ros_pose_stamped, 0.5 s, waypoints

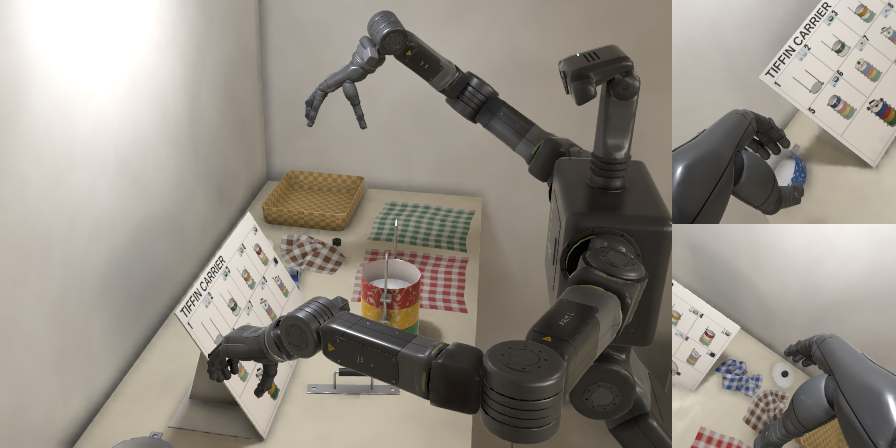R 538 -252 456, 0 0 -100, 100 0 0, 96, tips 15 -12 123, 21 106 124, 4 106 125, -13 107 122, -28 104 102. L 571 343 210, 23 -6 -97, -88 42 -23, 45, tips 15 -17 124, 21 -77 125, 4 -77 125, -13 -77 121, -27 -79 109. Base. Camera 243 1237 954, 18 -88 -44, -98 -20 0
right_pose: {position: {x: 0.5382, y: -0.2518, z: 0.4556}, orientation: {x: 0.707, y: 0.707, z: 0.000, w: 0.000}}
right_gripper: {position: 0.0960}
right_thumb: {thumb_x: 0.0149, thumb_y: -0.0120, thumb_z: 0.1231}
right_index: {index_x: 0.0211, index_y: 0.1056, index_z: 0.1242}
right_middle: {middle_x: 0.0039, middle_y: 0.1063, middle_z: 0.1253}
right_ring: {ring_x: -0.0126, ring_y: 0.1067, ring_z: 0.1216}
right_little: {little_x: -0.0282, little_y: 0.1044, little_z: 0.1022}
left_pose: {position: {x: 0.5710, y: 0.3434, z: 0.2097}, orientation: {x: -0.530, y: 0.840, z: -0.085, w: 0.081}}
left_gripper: {position: 0.0449}
left_thumb: {thumb_x: 0.0154, thumb_y: -0.0170, thumb_z: 0.1240}
left_index: {index_x: 0.0214, index_y: -0.0770, index_z: 0.1253}
left_middle: {middle_x: 0.0038, middle_y: -0.0769, middle_z: 0.1254}
left_ring: {ring_x: -0.0126, ring_y: -0.0771, ring_z: 0.1214}
left_little: {little_x: -0.0275, little_y: -0.0791, little_z: 0.1091}
base: {forward: 0.0000, left: 0.0000, turn_left: 0.000}

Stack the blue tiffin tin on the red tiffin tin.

right_pose: {position: {x: 0.5381, y: -0.2520, z: 0.4557}, orientation: {x: 0.707, y: 0.707, z: 0.000, w: 0.000}}
left_pose: {position: {x: 0.6478, y: 0.4034, z: 0.1618}, orientation: {x: -0.570, y: 0.812, z: -0.084, w: 0.091}}
left_thumb: {thumb_x: 0.0151, thumb_y: -0.0174, thumb_z: 0.1240}
left_index: {index_x: 0.0214, index_y: -0.0765, index_z: 0.1251}
left_middle: {middle_x: 0.0039, middle_y: -0.0764, middle_z: 0.1254}
left_ring: {ring_x: -0.0126, ring_y: -0.0768, ring_z: 0.1216}
base: {forward: 0.0000, left: -0.0002, turn_left: 0.000}
